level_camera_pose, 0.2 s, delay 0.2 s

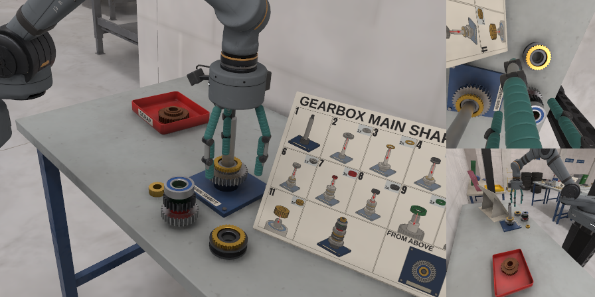R 41 457 746, 0 100 0, 19 0 -98, 94. Camera 614, 3 49 87, 100 -5 0
R510614436500600500519500402094

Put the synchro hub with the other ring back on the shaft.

R510633423500600500519500402094
